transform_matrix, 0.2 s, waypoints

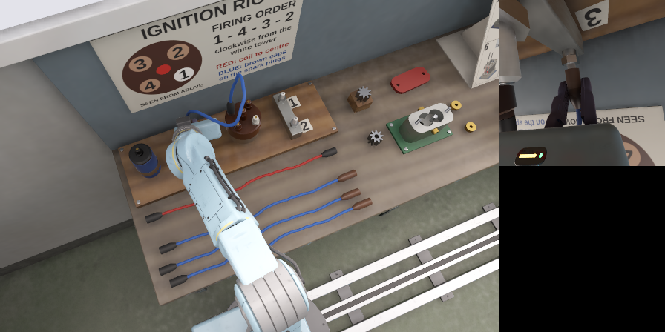R 631 19 102, 73 -9 -68, 12 99 0, 18. Base. Camera 190 44 939, 31 -15 -94, -38 -92 2
matrix: -0.672 0.121 0.731 0.631 0.079 0.993 -0.092 0.019 -0.737 -0.004 -0.676 0.102; gripper: 0.018
base: 0.000 0.000 0.000

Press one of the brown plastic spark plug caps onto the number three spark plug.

matrix: -0.682 0.123 0.721 0.632 0.082 0.992 -0.092 0.018 -0.726 -0.003 -0.687 0.084; gripper: 0.000
